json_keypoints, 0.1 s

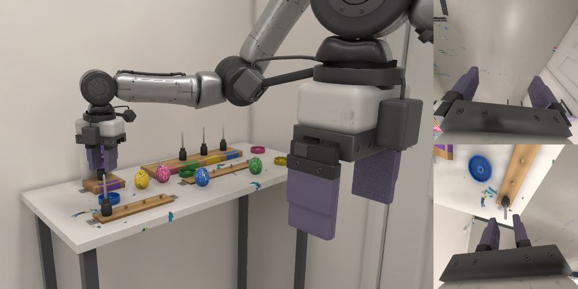R 523 -378 132, 0 0 -100, -74 67 0, 28. L 422 254 262, 1 0 -100, -96 -29 -1, 94. Base. Camera 665 493 396, -43 -87 -25, -90 44 0
{"right": {"points": [522.5, -377.8, 252.4, 540.5, -394.0, 132.4, 505.0, -361.9, 132.3]}, "left": {"points": [420.5, 254.3, 381.9, 367.2, 237.0, 261.4, 476.2, 270.5, 262.3]}, "base": [0.0, 0.0, 0.000]}

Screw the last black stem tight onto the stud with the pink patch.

{"right": {"points": [522.1, -378.3, 245.9, 540.2, -394.3, 126.0, 504.7, -362.2, 125.9]}, "left": {"points": [420.6, 254.2, 381.8, 367.3, 236.8, 261.4, 476.2, 270.4, 262.3]}, "base": [-0.1, 0.1, 0.000]}
